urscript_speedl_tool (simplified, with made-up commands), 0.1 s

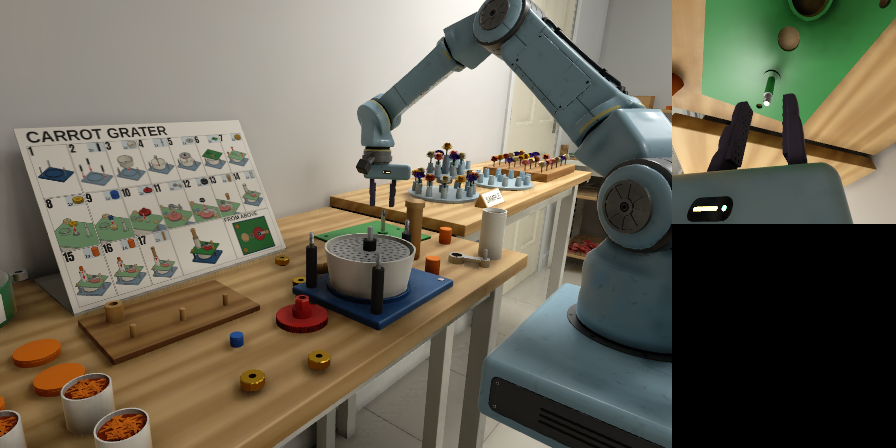R 96 242 1039, -1 100 -9, -98 1 18, 32. Camera 328, 0 28 96, 100 -2 0

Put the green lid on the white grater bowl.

speedl(in_tool([-0.011, -0.004, 0.005, 0.00, 0.00, 0.00]), a=5)
rq_move(140)
